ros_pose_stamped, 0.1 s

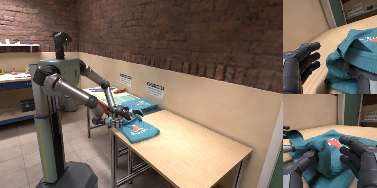R 539 40 62, 100 -4 5, -4 -100 5, 39, tips 0 -29 145, 23 27 147, 0 28 146, -23 28 147. L 673 188 62, 94 -35 1, -31 -85 -42, 39, tips 0 29 145, 23 -28 147, 0 -28 147, -23 -28 147. Base. Camera 861 -1264 737, -12 95 -30, 99 14 4
right_pose: {position: {x: 0.5393, y: 0.0400, z: 0.0622}, orientation: {x: 0.688, y: 0.003, z: 0.725, w: 0.033}}
right_gripper: {position: 0.0394}
right_thumb: {thumb_x: 0.0000, thumb_y: -0.0291, thumb_z: 0.1449}
right_index: {index_x: 0.0230, index_y: 0.0275, index_z: 0.1468}
right_middle: {middle_x: 0.0000, middle_y: 0.0280, middle_z: 0.1462}
right_ring: {ring_x: -0.0230, ring_y: 0.0280, ring_z: 0.1468}
left_pose: {position: {x: 0.6731, y: 0.1883, z: 0.0623}, orientation: {x: -0.649, y: 0.269, z: -0.711, w: 0.028}}
left_gripper: {position: 0.0387}
left_thumb: {thumb_x: 0.0000, thumb_y: 0.0287, thumb_z: 0.1449}
left_index: {index_x: 0.0230, index_y: -0.0280, index_z: 0.1469}
left_middle: {middle_x: 0.0000, middle_y: -0.0277, middle_z: 0.1466}
left_ring: {ring_x: -0.0230, ring_y: -0.0275, ring_z: 0.1469}
base: {forward: 0.0000, left: 0.0000, turn_left: 0.000}

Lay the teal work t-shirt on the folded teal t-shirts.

right_pose: {position: {x: 0.5393, y: 0.0401, z: 0.0623}, orientation: {x: 0.688, y: 0.002, z: 0.725, w: 0.033}}
right_gripper: {position: 0.0405}
right_thumb: {thumb_x: 0.0000, thumb_y: -0.0292, thumb_z: 0.1448}
right_index: {index_x: 0.0230, index_y: 0.0276, index_z: 0.1466}
right_middle: {middle_x: 0.0000, middle_y: 0.0283, middle_z: 0.1461}
right_ring: {ring_x: -0.0230, ring_y: 0.0284, ring_z: 0.1467}
left_pose: {position: {x: 0.6721, y: 0.1889, z: 0.0620}, orientation: {x: -0.649, y: 0.269, z: -0.711, w: 0.028}}
left_gripper: {position: 0.0397}
left_thumb: {thumb_x: 0.0000, thumb_y: 0.0295, thumb_z: 0.1448}
left_index: {index_x: 0.0230, index_y: -0.0283, index_z: 0.1468}
left_middle: {middle_x: 0.0000, middle_y: -0.0280, middle_z: 0.1466}
left_ring: {ring_x: -0.0230, ring_y: -0.0285, ring_z: 0.1469}
